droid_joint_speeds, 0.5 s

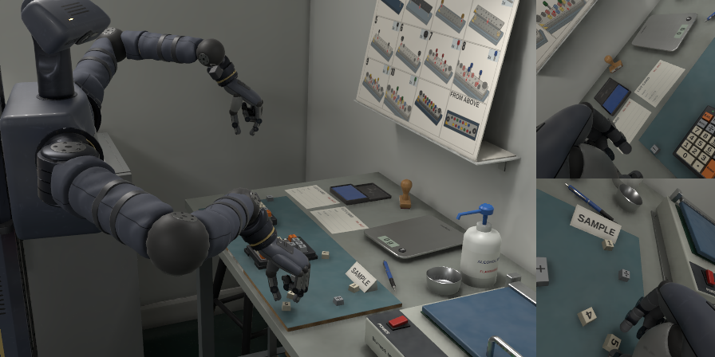R joints 85 63 -102 127 44 -75 88, 475 -257 42, -6 2 -100, 96 -27 -6, 12, tips 15 28 124, 15 66 126, 6 43 74, -10 40 66, -21 39 60. L joints 135 68 -124 115 89 -63 35, 501 297 222, -8 2 -100, -98 20 8, 11, tips 15 -28 125, 15 -65 125, 6 -43 74, -10 -40 66, -21 -39 59. Torso joints 577. Base. Camera 143 -1485 793, 21 91 -36, 97 -23 1

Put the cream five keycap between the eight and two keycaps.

[-0.07, -0.01, -0.02, -0.03, -0.08, 0.06, 0.01, 0.99, -0.002, 0.013, 0.000, 0.002, -0.019, 0.000, 0.000, 0.000, 0.000, 0.000, 0.000, 0.000, 0.000, 0.000, 0.000, 0.00, 0.00, 0.00, 0.00, 0.00, 0.00, 0.00, 0.89, 0.000, 0.000, 0.000, 0.000, 0.000, 0.000, 0.000, 0.000, 0.000, 0.000, 0.000, 0.000, 0.000, 0.000, 0.000, 0.000, 0.000, 0.000, 0.000]
